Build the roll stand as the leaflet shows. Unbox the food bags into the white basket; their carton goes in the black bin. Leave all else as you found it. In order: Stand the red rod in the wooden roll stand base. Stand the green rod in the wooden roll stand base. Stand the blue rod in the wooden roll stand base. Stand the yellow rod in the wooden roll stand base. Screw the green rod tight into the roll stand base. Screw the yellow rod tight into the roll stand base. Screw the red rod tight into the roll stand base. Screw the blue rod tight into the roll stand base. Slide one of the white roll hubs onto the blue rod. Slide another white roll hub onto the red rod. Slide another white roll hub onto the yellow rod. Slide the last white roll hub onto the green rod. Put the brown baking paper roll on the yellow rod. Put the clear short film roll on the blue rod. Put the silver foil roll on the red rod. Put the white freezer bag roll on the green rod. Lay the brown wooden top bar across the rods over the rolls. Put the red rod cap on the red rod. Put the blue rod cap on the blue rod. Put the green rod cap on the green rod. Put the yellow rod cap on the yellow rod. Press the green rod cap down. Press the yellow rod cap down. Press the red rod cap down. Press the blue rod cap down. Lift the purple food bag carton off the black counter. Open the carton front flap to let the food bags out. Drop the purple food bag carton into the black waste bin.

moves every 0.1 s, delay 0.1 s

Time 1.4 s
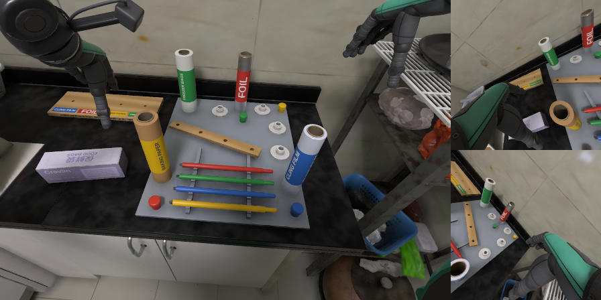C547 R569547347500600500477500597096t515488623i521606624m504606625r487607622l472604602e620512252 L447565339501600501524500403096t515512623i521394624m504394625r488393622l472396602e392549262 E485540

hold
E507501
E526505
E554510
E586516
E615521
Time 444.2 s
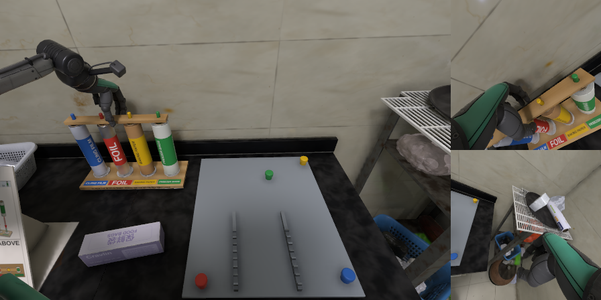C538 R604557278499600501555500584011t514528624i515565625m507544574r490541566l478539560e614526176 L418579395496600501498501400045t515483624i524424626m506424626r490459562l479461556e386536291 E524534

Lr500500502l500500502 E566521
Lr500500501 E573524
E556518
hold
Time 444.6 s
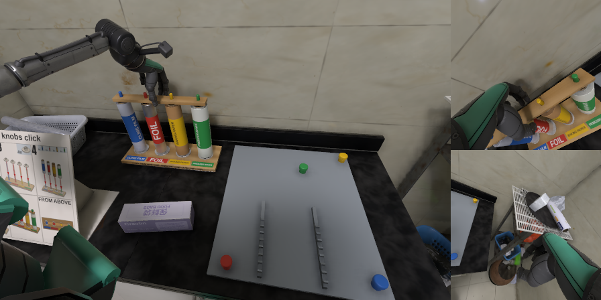C542 R613555248499600501575500566011t514528624i515565625m507544574r490541566l478539560e596524147 L466578410496600502472501404045t515483624i524424626m506424626r490460566l478461559e407535319 E539539

hold
hold
hold
hold
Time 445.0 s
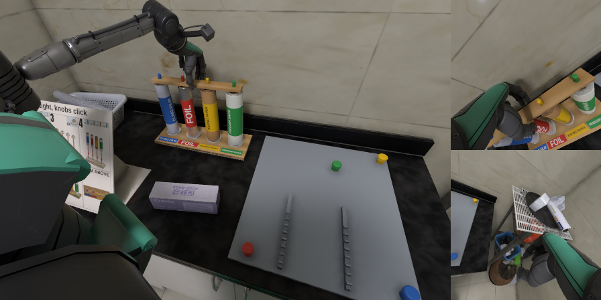C543 R614555243499600501578500563011t514528624i515565625m507544574r490541566l478539560e593524143 L474577412496600502467501406045t515483624i524424626m506424626r490460566l478461559e412534323 E542540

hold
L501479497500502500500t500498500i500502500m500502500
L503461491500505500500t500497500
L508462473500514500500t501490499i499505499m500505499r500500499l501499499
L514480454499524500500t500498500i500502500m500501500r500500501l501500500
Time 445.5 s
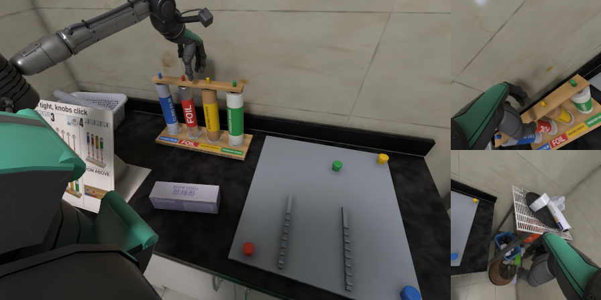C543 R614555243499600501578500563011t514528624i515565625m507544574r490541566l478539560e592524143 L477566404496600503455501411035t515477624i524427625m506427625r490460565l479461559e410534322 E542540

L516500445499530500500t500492499i499505500m500505499r500500499l500500499
L517515443499532499500t500502500i500500501m500501500r500500501l500500501
L517524443499532499500
L517527443498532499500i500499500m500498501e482506480
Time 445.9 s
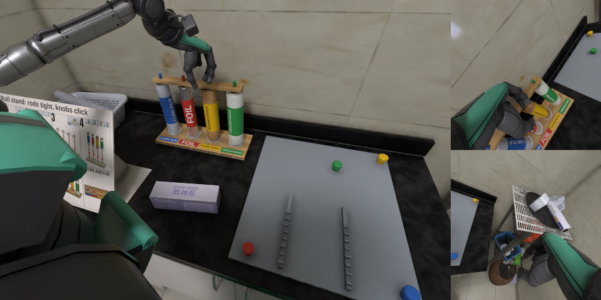C543 R614555243499600501578500563011t514528624i515565625m507544574r490541566l478539560e593524143 L482570384498600504425501434034t515477624i523428626m506429625r490460566l479461559e401535313 E542540

L517529442498531499500e486506483
L518528442498531499500e489506486
L518528443498532499500e493504490
L518529443498532500500e495502494
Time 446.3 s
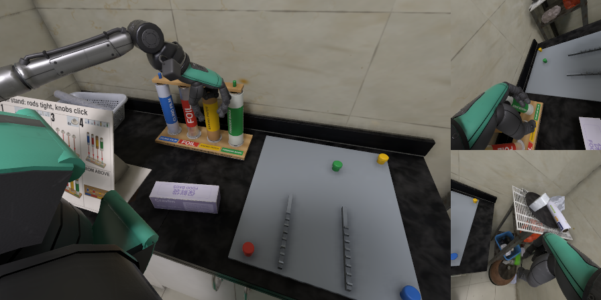C543 R614555243499600501578500563011t514528624i515565625m507544574r490541566l478539560e593524143 L489581361499600504404500473036t515478624i523428626m506427626r490460566l479461560e396537307 E542540

L517529443499531500500e498502498
L517528442498531500500
L518528442498532499500
L518528442498532500500
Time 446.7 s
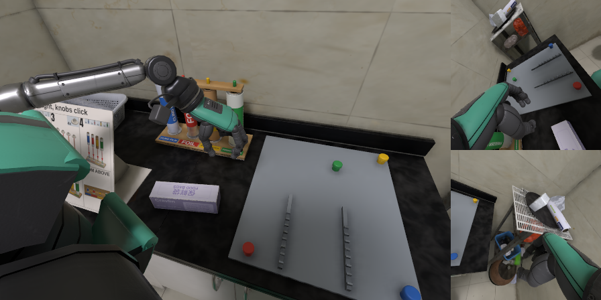C543 R614555243500600501578500563011t514528624i515565625m507544574r490541566l478539560e593524143 L496593337500600503401500517036t515478624i523428626m506427626r490460566l479461560e397538308 E542540

L517528443499531500500
L517528444499531500500
L517528445498530500500
L516527449498528500500
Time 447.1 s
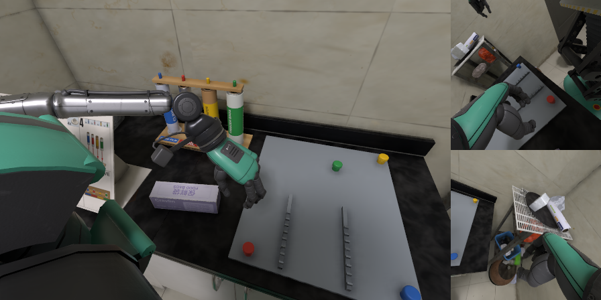C543 R614555243500600501578500563011t514528624i515565625m507544574r490541566l478539560e593524143 L503606311500600501421500562036t515478624i523428626m506427626r490460566l479461560e404537316 E542540

L511527464499519500500
L505526481500510500500
L501521493500504500500
L500515498
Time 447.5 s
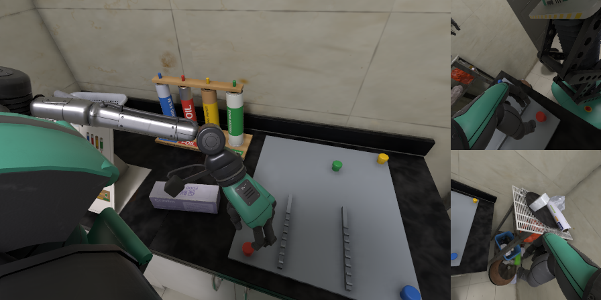C543 R614555243499600501578500563011t514528624i515565625m507544574r490541566l478539560e592524143 L505615304500600500431500572036t515478624i523428626m506427626r490460566l479461560e412539323 E542540

L500510500
L500507501
hold
L500501500
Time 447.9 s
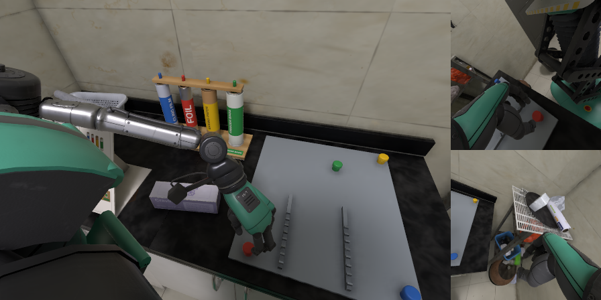C543 R614555243499600501578500563011t514528624i515565625m507544574r490541566l478539560e592524143 L505618304500600500431500572036t515478624i523428626m506427626r490460566l479461560e413540324 E542540

hold
hold
L500513501
L501526502
L500527501e512503508
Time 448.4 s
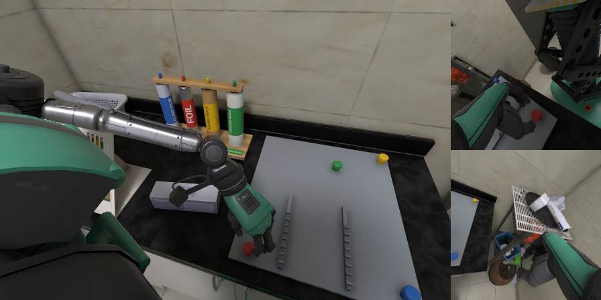C543 R614555243500600501578500563011t514528624i515565625m507544574r490541566l478539560e593524143 L505625304500600500431500572036t515478624i523428626m506427626r490460566l479461560e415541325 E542540

L500519501
L500509501
hold
hold
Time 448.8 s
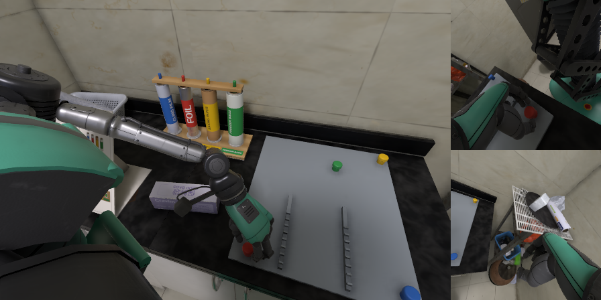C543 R614555243500600501578500563011t514528624i515565625m507544574r490541566l478539560e593524143 L505629304500600500431500572036t515478624i523428626m506427626r490460566l479461560e417542327 E542540

hold
L500501500t500498501i500504500m500504500
L500503499t500492501i500509500m500509500
Lt500496500i500503500m500503500
Lt500493498i500504499m500504498r500500499l500500499
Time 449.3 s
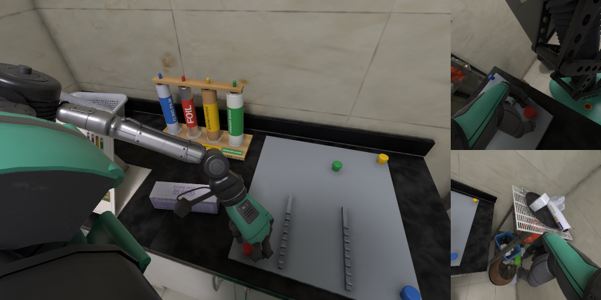C543 R614555243499600501578500563011t514528624i515565625m507544574r490541566l478539560e593524143 L505630304500600500431500572026t515474625i523434626m506433626r490460566l479461560e417542327 E542540

Lt500497500i500503500m500503500l501500500
Lt500497500i500505500m500505500
Lt499500500i500500499m500499500 E502498
Lt500495498i500501499m500500499r500500499l500500499 E512484
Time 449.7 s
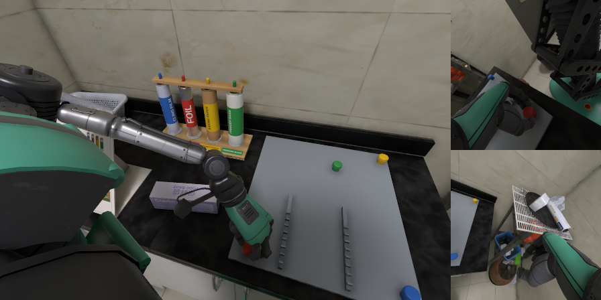C543 R614555243499600501578500563011t514528624i515565625m507544574r490541566l478539560e592524143 L505630304500600500431500572022t515472625i523437626m506435626r490460566l479461559e417542327 E542540

Lt501490497i500502499m500502498r500500497l500500497 E528464
Lt501490497i499504499m500505498 E539449
Lt501491498i499506499m500506498r500500497l501500497 E535453
Lr500500497
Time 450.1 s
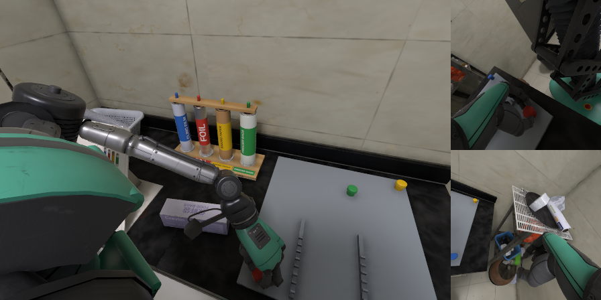C535 R615558230500600501584500554011t514528624i515565625m507544574r490541566l478539560e583527132 L513633301500600500439500579020t515470624i523436625m506435625r490460563l479461557e428545334 E548532

Ll501499498
Li500504499r500500497l500500498
Lm500504499l500500498
hold
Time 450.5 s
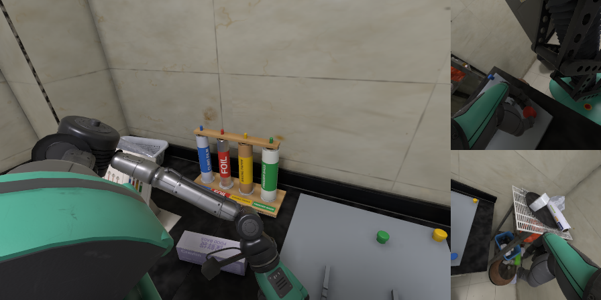C530 R615560223500600501587500550011t514528624i515565625m507544574r490541566l478539560e577529127 L517635300500600500443500582020t515470624i524437625m506435625r490460560l479461554e434547337 E551528

Lr500499498l500499498
hold
L500494500
L500485501m499505498r500499499l500499499
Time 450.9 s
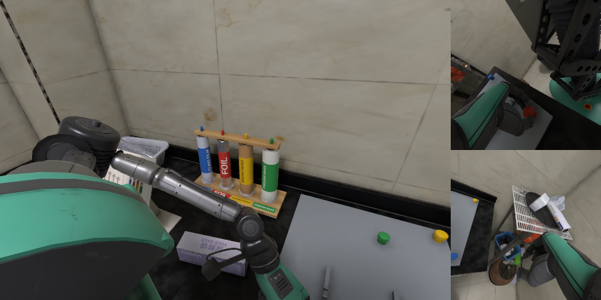C530 R615560223500600501587500549011t514528624i515565625m507544574r490541566l478539560e577529127 L517634300500600500443500582020t516470624i524437625m507435625r490459557l479460552e433547337 E551528

L499474507500497500500t501489498i499506499m499506498
L496467518500492500500
L493466530500487500500i499506498r499499499l500499500
L490469540500484500500
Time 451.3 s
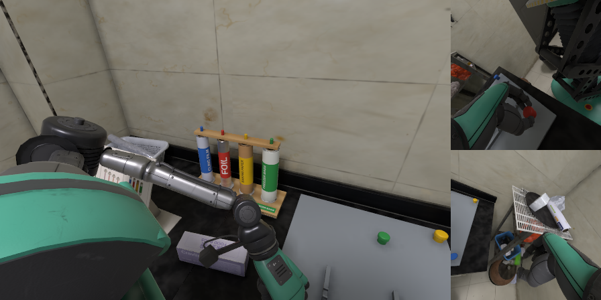C530 R615560223500600501587500549011t514528624i515565625m507544574r490541566l478539560e577529127 L516622307501600501435500576019t516470625i524437626m506436625r490458557l478459551e424544332 E551528

L490472545500482500500
L490475547499481500500
L490475547500481500500
L490475547500481501500
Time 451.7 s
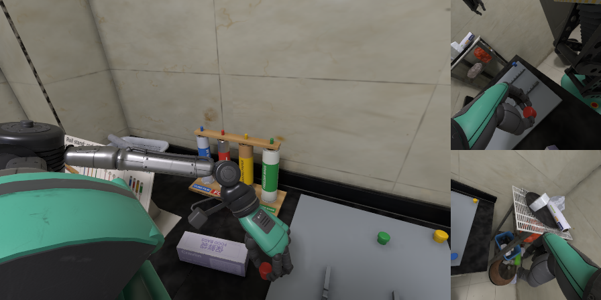C530 R615560223500600501587500549011t514528624i515565625m507544574r490541566l478539560e577529127 L512611326501600500418501557019t516470625i524437625m506436625r490458556l478458551e414542325 E551528

L490475547500481501500e489502490
L490476547500480500500e491502492
L489476547500480500500e493502494
L490474547500481500500e496500496
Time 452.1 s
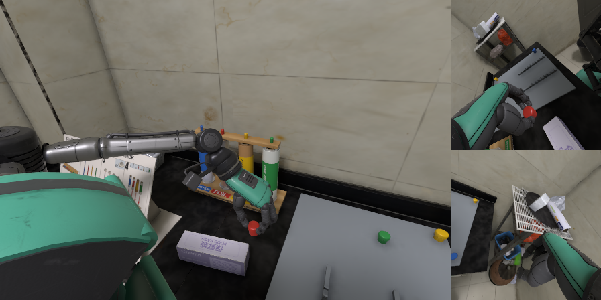C530 R615559223500600501587500549011t514528624i515565625m507544574r490541566l478539560e577529127 L508600346501600500405501531019t516470625i524437625m506436625r490458556l478458551e410542321 E551528

L489476546500481501500
L490475546501481500500
L490475546501481500500
L490475547501481500500
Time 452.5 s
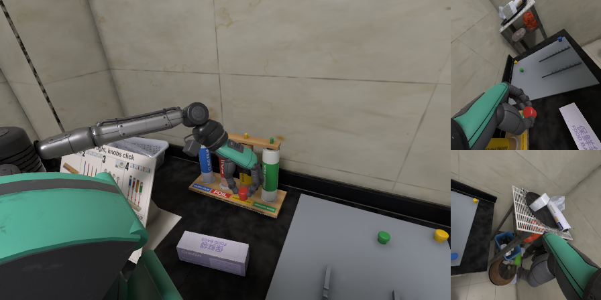C530 R615559223500600501587500550011t514528624i515565625m507544574r490541566l478539560e577529127 L504590365501600500400501505019t516470625i524437625m506436625r490458556l478458551e410542321 E551528

L490475547500481501500
L490475546500481501500
L490475546501481500500
L490475547501481500500
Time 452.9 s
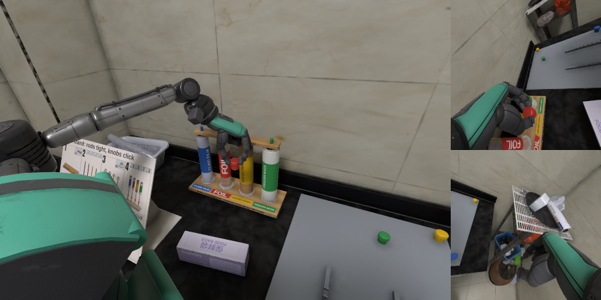C530 R615559223500600501587500549011t514528624i515565625m507544574r490541566l478539560e577529127 L500581382500600500402500481019t516470625i524437625m506436625r490458556l478458551e414541325 E551528

L490475546501481500500
L490475546501480500500
L490476546501480501500
L490476546500481501500
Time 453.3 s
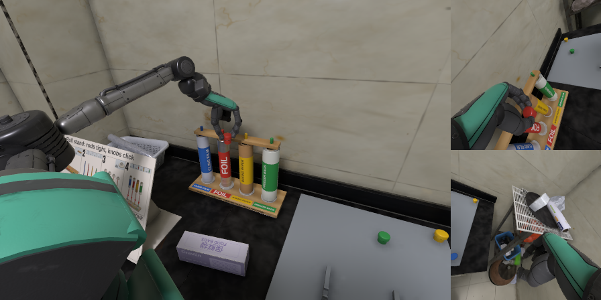C530 R615559223500600501587500549011t514528624i515565625m507544574r490541566l478539560e577529127 L496569403501600500413501451019t516470625i524437625m506436625r490458556l478458551e421539330 E551528

L492483540500484501500
L494494530501488500500
L496504517502493500500
L498511507
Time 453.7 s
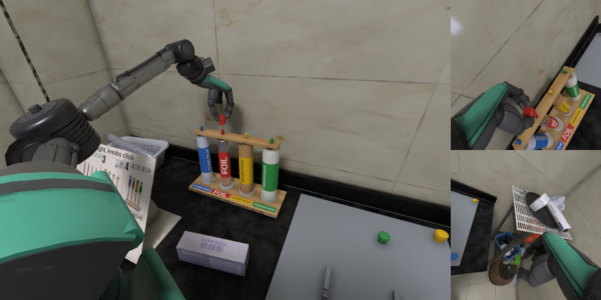C530 R615559223500600501587500549011t514528624i515565625m507544574r490541566l478539560e577529127 L494565416501600500422501437019t516470625i524437625m506436625r490458556l478458551e428538334 E551528

L499512501501499501500
L500509500
L500504500
hold
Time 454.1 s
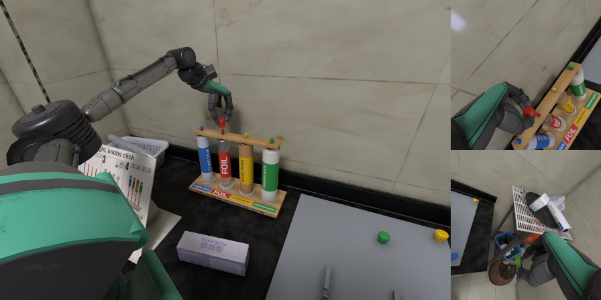C530 R615559223500600501587500549011t514528624i515565625m507544574r490541566l478539560e577529127 L494569417500600501423501436019t516470625i524437625m506436625r490458556l478458551e428538334 E551528

hold
L501500499
L502502498
L502503497
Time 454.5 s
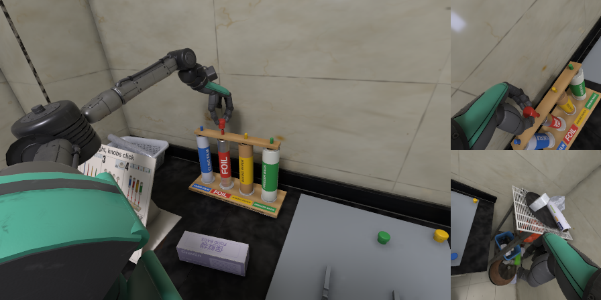C530 R615559223500600501587500549011t514528624i515565625m507544574r490541566l478539560e577529127 L494570416500600501423501436019t516470625i524437625m506436625r490458556l478458551e427538334 E551528

L502504497
L501505499
L500506500
L500506500
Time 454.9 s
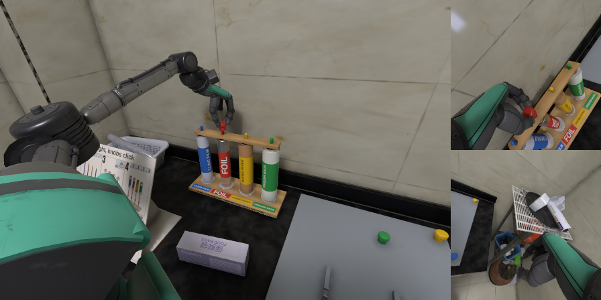C530 R615559223500600501587500549011t514528624i515565625m507544574r490541566l478539560e577529127 L494572416500600501423501436019t516470625i524437625m506436625r490458556l478458551e427539334 E551528

L500506500
L500505500
L500503499t501488496m501505498r500499499
L500501499
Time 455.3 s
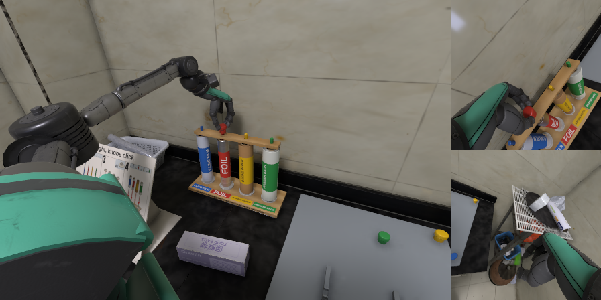C530 R615559223500600501587500549011t514528624i515565625m507544574r490541566l478539560e577529127 L494574416500600501423501436019t516470624i524437625m506436625r490457556l478458551e426539334 E551528

hold
hold
L500498500t501492498i499504499m500504499
L500497500t500497500i500501500m500502500
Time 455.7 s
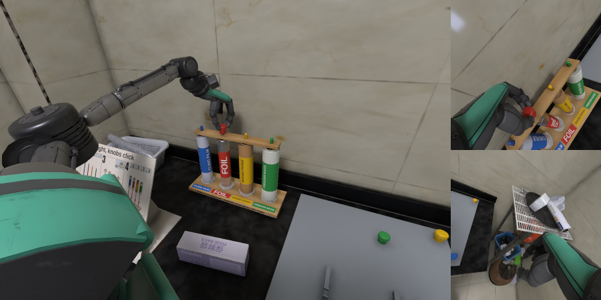C530 R615559223500600501587500549011t514528624i515565625m507544574r490541566l478539560e577529127 L494574416500600501423501436019t516470624i524437625m507435625r490457556l478458551e426539334 E551528

Lt500501500i500499500m500499500
Lt500501500i500499500
Lt500501500i500498500m500498500
Lt500502500i500498500m500497500
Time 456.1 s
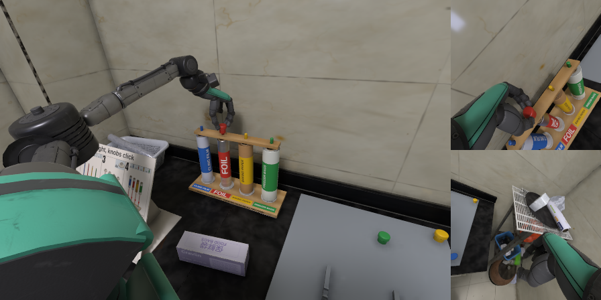C530 R615559223500600501587500549011t514528624i515565625m507544574r490541566l478539560e577529127 L494574416500600501423501436023t515472624i524435625m507433625r490457556l478458551e427539334 E551528

Lt500505500i500494500m500494500r500501501l500501501
Lt500505500m500496500r500501502l500500503
Lr500502506l500501504
Lr500501504l501503504
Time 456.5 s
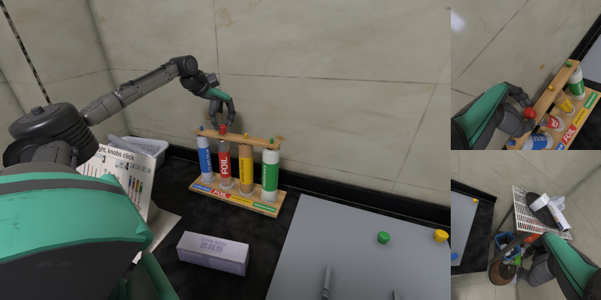C530 R615559223500600501587500549011t514528624i515565625m507544574r490541566l478539560e577529127 L494574416500600501423501436033t515477624i524430625m507429625r490458559l478459554e427539334 E551528

Lt500501500r500501507l501502505 E490504
E467513
Lm499500500r500501503 E434525
Lr500500501l501500501 E400537
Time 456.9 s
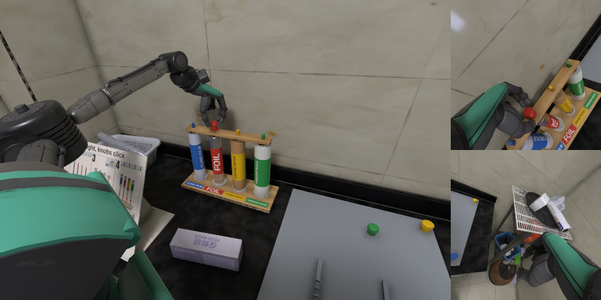C533 R615558235500600501581500558011t514528624i515565625m507544574r490541566l478539560e587528136 L475573415500600501430501428034t515477624i524429625m507429625r490460565l478461559e416538326 E545530

Lr500500501 E372547
E354554
E349556
E356553
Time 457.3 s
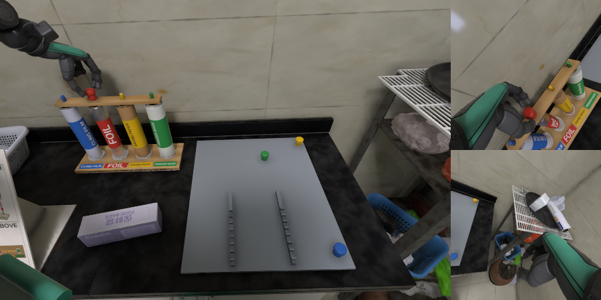C548 R587553305499600500531500595011t514528624i515565625m507544574r490541566l478539560e624522210 L368567367500600501487501401034t515477624i524429625m506429625r490460566l479461559e373532260 E508543

E376546
E406535
E443521
hold
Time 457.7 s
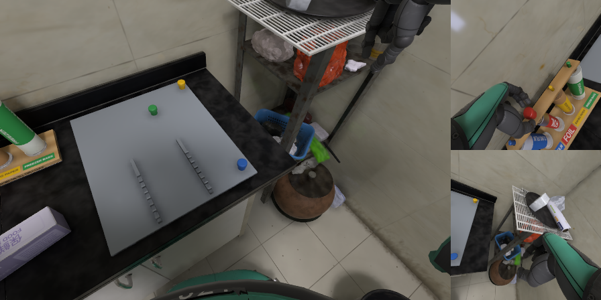C556 R553550335499600500494500600011t514528624i515565625m507544574r490541566l478539560e622519259 L326564312499600501524501403034t515477624i524429625m506429625r490460566l479461559e370530215 E487551

hold
hold
hold
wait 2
L506483501500501500500t500501500i499498500m500499500
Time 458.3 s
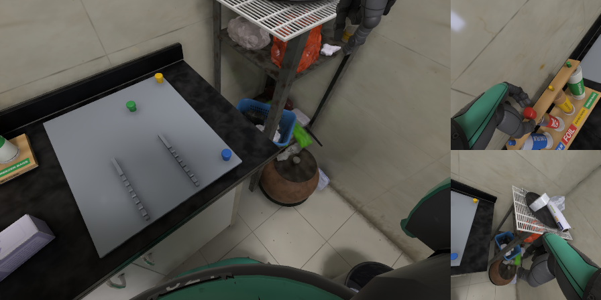C556 R549550337499600500490500600011t514528624i515565625m507544574r490541566l478539560e621519263 L323564306499600501527501404034t515477624i524429625m506429625r490460566l479461559e371529211 E485552

L515469502500503500500
L533476505500506500500
L548496507500509500500
L556509508500510499500
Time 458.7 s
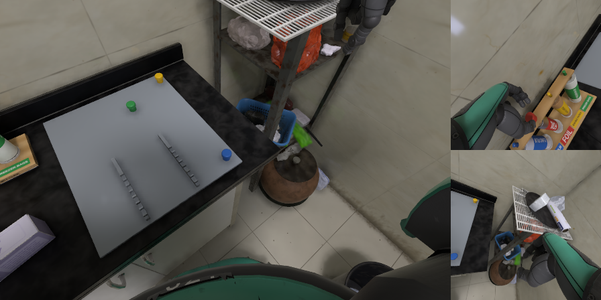C556 R549550337499600500490500600011t514528624i515565625m507544574r490541566l478539560e621519263 L335557308499600501520501402036t515478624i523427626m506428625r490460566l479461559e371529208 E485552

L556513508500510499500
L556515508500510499500
L556516509500511499500
L556516509500511499500
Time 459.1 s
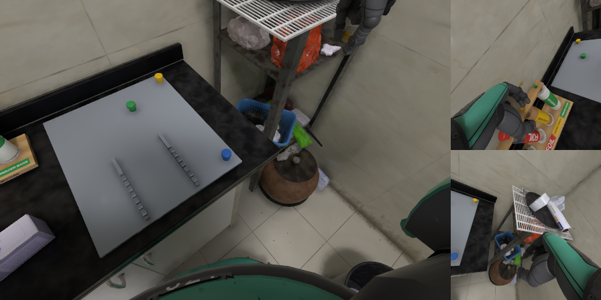C556 R549550337499600500490500600011t514528624i515565625m507544574r490541566l478539560e621519263 L359562311499600501505501400036t515478624i523427626m506428625r490460566l479461559e371530204 E485552

L556516508500510500500
L555516508500510500500
L555516509500510499500
L555516509500510499500
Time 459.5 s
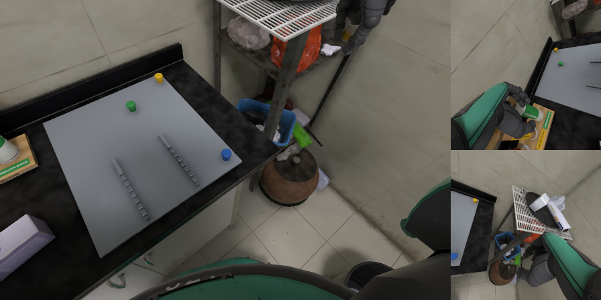C556 R549550337499600500491500600011t514528624i515565625m507544574r490541566l478539560e621519264 L379568313499600501492501400036t515478624i523427626m506428625r490460566l479461559e371530206 E485552

L555515508500510499500
L556515508500510500500
L556515509500510500500
L555516508500510500500e498501526
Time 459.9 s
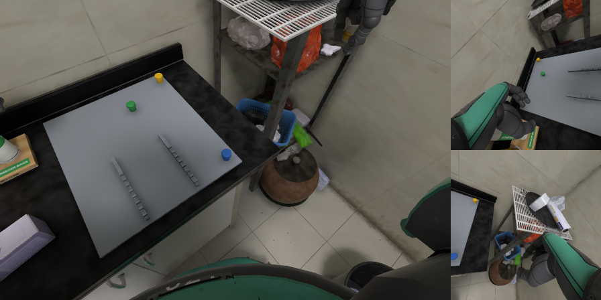C556 R549550337499600500491500600011t514528624i515565625m507544574r490541566l478539560e621519263 L402575317500600501478501402036t515478624i523427626m506428625r490460566l479461559e370531213 E485552

L555516508500510499500e499500528
L555515509501510499500
L555516508500511500500
L555515508500511500500
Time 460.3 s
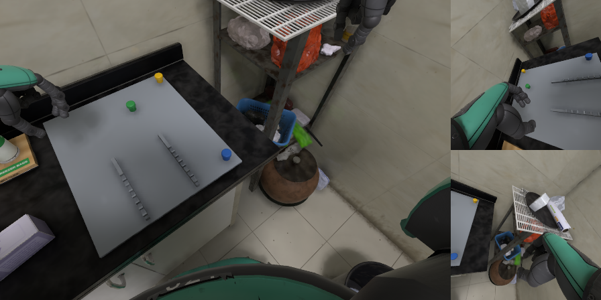C556 R549550337499600500490500600011t514528624i515565625m507544574r490541566l478539560e621519263 L425581320500600501464501407036t515478624i523427626m506428625r490460566l479461559e371532227 E485552

L555515508500510500500
L555516508500510499500
L555516509501510499500e514505543
L555516509501510500500e518506544
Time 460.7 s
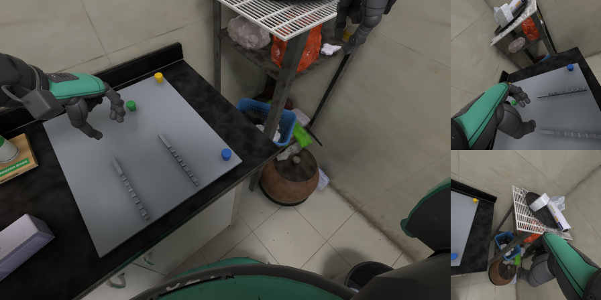C556 R549550337499600500491500600011t514528624i515565625m507544574r490541566l478539560e621519263 L448588322501600500450501413036t515478624i523427626m506428625r490460566l479461559e375535244 E485552

L556515508501510500500e522508544
L556515508500510500500
L555516508500510500500
L555515508500510499500
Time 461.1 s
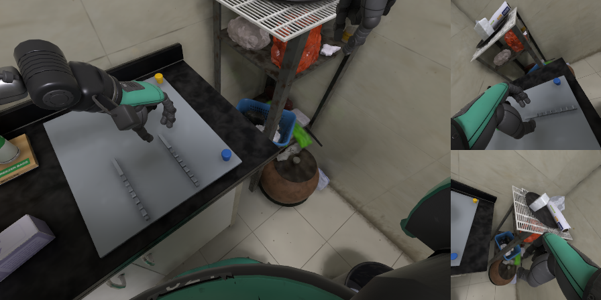C556 R549550337499600500491500600011t514528624i515565625m507544574r490541566l478539560e621519264 L471595326500600500438500421036t515478624i523427626m506428625r490460566l479461559e386539262 E485552

L555516508501510499500e534511536
L555516508501510500500e537509534
L552517508501509500500e538510530
L540520506501507499500
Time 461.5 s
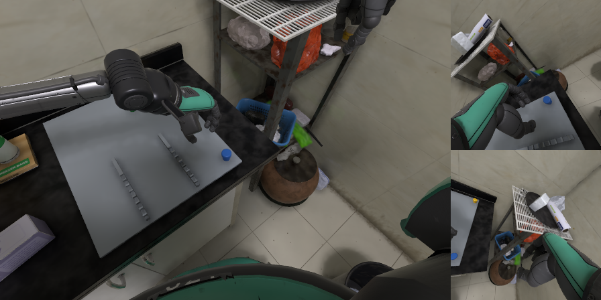C556 R549550337499600500491500600011t514528624i515565625m507544574r490541566l478539560e621519263 L497602329501600500427501432036t515478624i523427626m506428625r490460566l479461559e402543276 E485552

L525523504500505499500
L511521502
L503516501
L499511500501500500500
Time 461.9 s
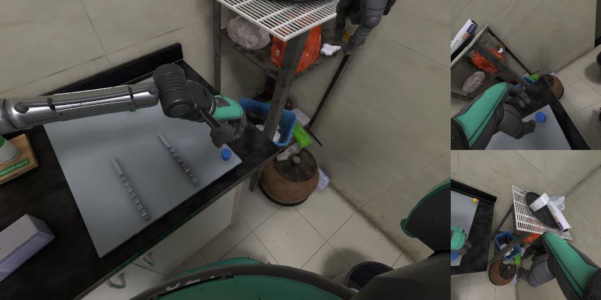C556 R549550337499600500491500600011t514528624i515565625m507544574r490541566l478539560e621519263 L504610329501600500424501435036t515478624i523427626m506428625r490460566l479461559e408548279 E485552

L499507500
L500504500
hold
hold
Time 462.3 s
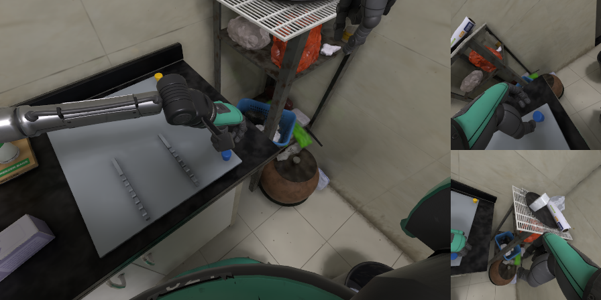C556 R549550337499600500491500600011t514528624i515565625m507544574r490541566l478539560e621519263 L504613330501600501424501436036t515478624i523427626m506428625r490460566l479461559e408549279 E485552

hold
L498514499
L498527499
L499529499
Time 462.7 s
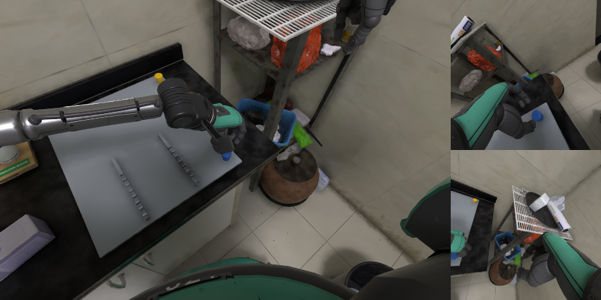C556 R549550337499600500490500600011t514528624i515565625m507544574r490541566l478539560e621519264 L503620330501600501424501436036t515478624i523427626m506428625r490460566l479461559e409552278 E485552

L500519501
L500510500
hold
hold
